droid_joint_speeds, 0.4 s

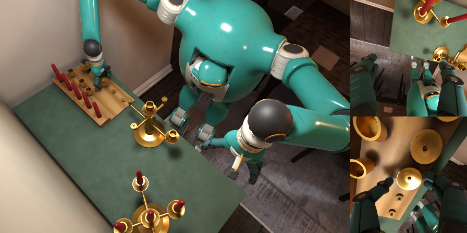R joints 95 104 -125 120 -98 44 17, 284 -461 36, -3 -1 -100, -96 -29 3, 65, tips 0 -42 145, 12 41 147, -12 41 147. L joints 114 63 -61 84 -73 114 -37, 489 208 442, 0 0 -100, 0 -100 0, 126, tips 0 75 145, 12 -74 147, -12 -74 147. Torso joints 457. Base. Camera 746 138 1014, -44 -17 -88, -52 85 10

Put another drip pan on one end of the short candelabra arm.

[-0.01, -0.02, 0.00, -0.01, -0.01, -0.02, 0.01, 0.55, 0.000, 0.012, 0.001, 0.000, -0.012, 0.000, 0.000, -0.011, 0.000, 0.00, 0.00, 0.00, 0.00, 0.00, 0.00, 0.00, 0.00, 0.000, 0.000, 0.000, 0.000, 0.000, 0.000, 0.000, 0.000, 0.000, 0.000, 0.000, 0.000, 0.000]
